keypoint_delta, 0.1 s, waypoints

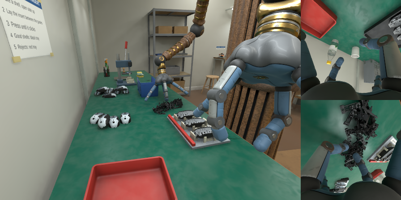R 109 355 984, 15 89 -44, -3 -44 -90, 24, tips 0 -22 179, 146 0 157, 0 22 179, -145 0 158. L 160 153 220, -31 89 -33, 91 38 17, 72, tips 0 46 179, 146 0 158, 0 -46 179, -146 0 158. Camera 401, -1 35 94, 100 1 0

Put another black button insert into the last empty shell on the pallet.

R502508495499499498500504506t500501500i499500500m500499500r500500500 L501500499496498500504502501t500500500i499500501m500500500r500500500
